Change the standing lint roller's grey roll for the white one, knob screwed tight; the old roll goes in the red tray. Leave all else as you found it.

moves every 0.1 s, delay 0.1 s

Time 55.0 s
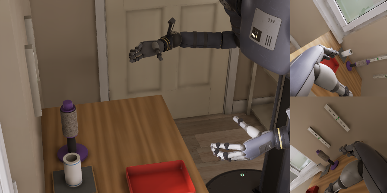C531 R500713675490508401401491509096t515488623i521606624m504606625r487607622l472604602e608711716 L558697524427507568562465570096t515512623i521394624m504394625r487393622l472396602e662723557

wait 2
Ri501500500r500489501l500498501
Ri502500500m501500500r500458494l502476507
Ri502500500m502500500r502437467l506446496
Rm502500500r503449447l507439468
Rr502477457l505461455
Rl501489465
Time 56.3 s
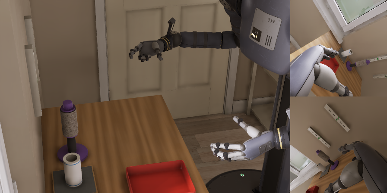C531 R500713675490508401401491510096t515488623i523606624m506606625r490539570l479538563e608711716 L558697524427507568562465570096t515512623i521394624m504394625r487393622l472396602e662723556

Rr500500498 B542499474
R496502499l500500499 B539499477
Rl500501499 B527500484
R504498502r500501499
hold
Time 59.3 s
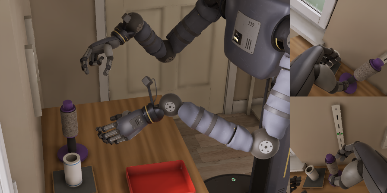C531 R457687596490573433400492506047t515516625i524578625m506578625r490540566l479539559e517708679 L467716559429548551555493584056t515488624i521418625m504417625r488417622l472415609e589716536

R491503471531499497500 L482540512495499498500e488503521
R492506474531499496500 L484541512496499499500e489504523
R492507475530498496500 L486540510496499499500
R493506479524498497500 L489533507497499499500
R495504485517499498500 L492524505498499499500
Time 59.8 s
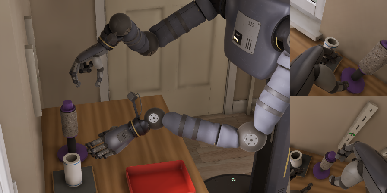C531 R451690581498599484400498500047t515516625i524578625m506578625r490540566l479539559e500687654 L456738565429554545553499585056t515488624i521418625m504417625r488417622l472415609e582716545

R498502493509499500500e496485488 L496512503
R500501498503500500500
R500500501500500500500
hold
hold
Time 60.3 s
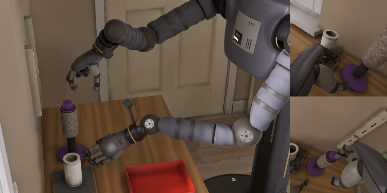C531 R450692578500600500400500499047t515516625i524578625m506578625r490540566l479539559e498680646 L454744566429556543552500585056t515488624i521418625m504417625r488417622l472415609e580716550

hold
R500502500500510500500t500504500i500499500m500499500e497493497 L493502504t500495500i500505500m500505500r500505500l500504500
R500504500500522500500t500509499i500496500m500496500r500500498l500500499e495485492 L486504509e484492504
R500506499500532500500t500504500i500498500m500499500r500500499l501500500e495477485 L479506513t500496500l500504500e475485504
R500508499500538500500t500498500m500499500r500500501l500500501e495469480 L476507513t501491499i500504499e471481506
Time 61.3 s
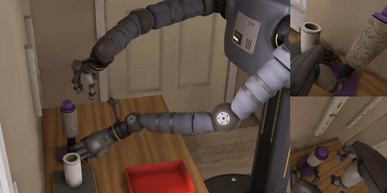C531 R450697578500600500437500578044t515517624i524576625m506576625r490540566l478539560e495655633 L439748575429555543552500585045t515483624i521423625m504423625r488422622l472420609e562704556

R500503500499525500500e517488471 L488501507e482481514
R501502500500513500500 L493500504e489489509
hold
R500500501
L500500500
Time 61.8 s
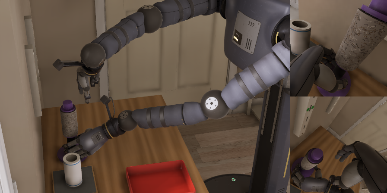C531 R450698578500600500471500596044t515517624i524576625m506576625r490540566l478539560e502649620 L434748578429556543552500585046t515483624i521423625m504423625r488422622l472420609e555697561

hold
hold
R500500500t500499500i500501500m500501500 L499500501t500496500i500504500m500504500r500504500l500503500
L498501501t500488500i500512500m500511500r500512500l500511500
Ri500501500 Li500512500m500511500r500512500l500511500
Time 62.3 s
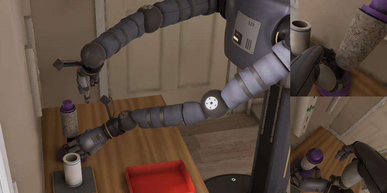C531 R450698578500600500470500596044t515517624i524576625m506576625r490540566l478539560e502649620 L434749578429556543552500585044t515483624i521423625m504424625r488423622l472421609e555697562

Lt500489500i500512500m500512500r500512500l500511500
R500500500 L500499500t500498500i500506500m500499500r500505500l500505500
Lt500494498i500503499m500502499r500504500l500505500
Lt502476492i499510496m500506497r500503499
Lt504462484i499518493m500511496r500505498
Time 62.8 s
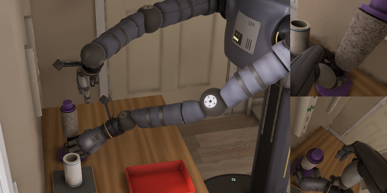C531 R449699578500600500470500595045t515517624i524577625m506577625r490540566l478539560e502649620 L434749578429556543552500585026t515474624i521436626m504432625r487436622l472435610e554696563

Lt505459481i499521492m501512496r501507498
L501499499t505459480i499522491m501514495r501506498l500502500
L505498499e505505488
L512497499e511511479
R500499500 L518497499t505460481e515513474
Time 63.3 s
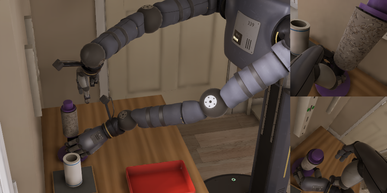C531 R449699578500600500470500596045t515517624i524577625m506577625r490540566l478539560e502649620 L435749579429556543552501585022t515471624i520436625m504433625r487436622l472438610e556698559

L521499500e516513474
L522499501e517514478
L522499501e519514483
L521499500e518513486
L519500500e515510487
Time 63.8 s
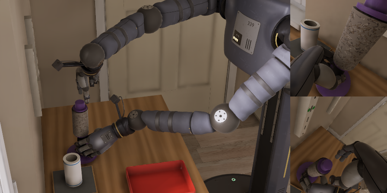C531 R449699578500600500470500595045t515517624i524577625m506577625r490540566l478539560e502649620 L445748579429556543552500585022t515471624i520436625m504432626r487436622l472438609e565705549

L512500499
R501500500 L506501500
R500505500 L502502500
R500510500 L501504500
R501513500 L501506499
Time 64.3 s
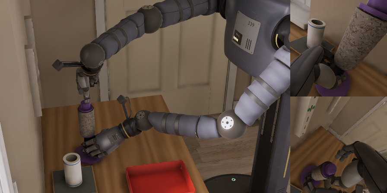C531 R449699578500600500470500596045t515517624i524577625m506577625r490540566l478539560e502649620 L449749579429556543552501585022t515471624i520436625m504432625r487436622l472439609e567706547

R500514500 L501507499
R499514500
R499512499 L500507498
R499508499
hold
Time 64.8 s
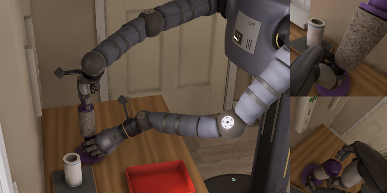C531 R450706578500600500470500595045t515517624i524577625m506577625r490540566l478539560e503653619 L449749579429555543552501585022t516472624i521437625m504433625r487437621l473439609e567706547

R499501500
Lt502460480l498499500
hold
hold
hold
R498501498
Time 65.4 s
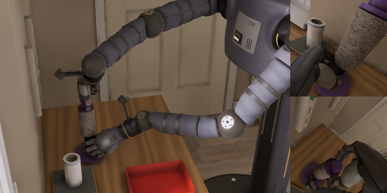C531 R450707578500600500470500595045t515517624i524577625m506577625r490540566l478539560e503653619 L449749579429555543552501585022t516472624i521437625m504433625r487437621l473439609e567706548

hold
hold
hold
Rt500509500i500491500m500492500
R498501500t500512500i500488500m500488500
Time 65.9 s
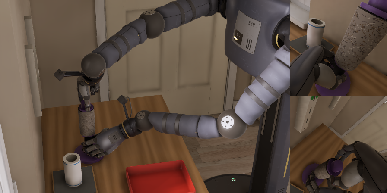C531 R449707578500600500470500596045t515517624i524577625m506577625r490540566l478539560e504653619 L449749579429555543552501585022t516472624i521437625m504433625r487437621l473439609e567706548

Rt500512500i500488500m500488500
R499501500500499500500t500505499i500497499m500498499l500500499
Rt501515495i499493497m500494496r500501498l500500498
R499501499500498500500t503530487i498485494m500486493r500500497l501500497
R499500499500498500500t504537482i497481493m499482492r500500497
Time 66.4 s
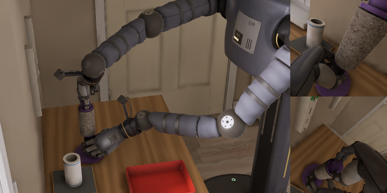C531 R449707578500600500469500595023t515529623i524567625m506568624r490540564l478539558e503654620 L449749579429555543552501585022t516472624i521437625m504433625r487437621l473439609e567706548

R499500499500497500500t503529488i498484495m499486494r500500497l501501497 Lt501460481r501505499l497499500
R499500500500494500500t503529488i498483495m500484494r500500497
R499500500500491500500t502525491i498485496m501486496r500500497l501500498
R499500500500487500500t502529488i497482494m500485494r500500497l500500498
R498500500500482500500t502533486i497481494m499484493l500500498e486497521
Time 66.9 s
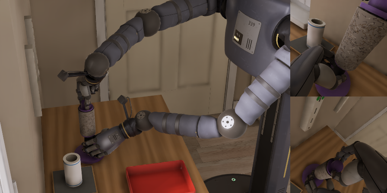C531 R449707578499600500459500591023t517529624i524567625m506567625r490540561l479540555e500654624 L449749579429555543552501585022t516472624i520437625m504433625r488437621l473439609e567706548

R498500499500474500500t501535484i497480493m499483493r500501497l500500498
R497500499500466500500t500534485i498480493m500485493l500501498
R497500500500456500500t497533485m501487494
R498500500500447500500t494532486r500501499e482493554
R499500500500443499500t493531486i499481493m501489495l500501499 Lt499460481i500521492r500503499
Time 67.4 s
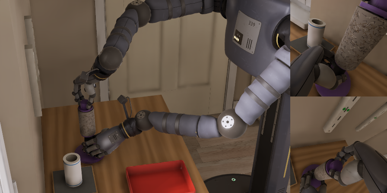C531 R449707579499600500414499551021t522529624i523567625m505564624r490541557l478541552e492653641 L449749579429556543552501586022t517472624i520437625m504434625r488438621l473440608e567706548

R498501500500443499500t494531487i498482494r499501499e490493555
R498500499500443500500r499501499
R497500500500443500500t502531487i498485495 Li498519493
R497500500499448500500e500497538
R497500500499454500500e501492527
